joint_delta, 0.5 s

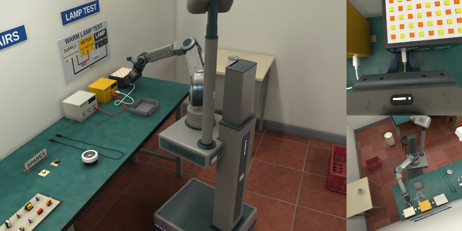R joints 52 69 60 79 117 -33 4, 754 -175 40, 53 13 -84, 23 -97 -1, 26. Torso joints 478. Base. Camera -769 1280 1008, 53 -68 -51, -79 -61 -1

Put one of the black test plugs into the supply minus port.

R544452508579501517526500 B500500500
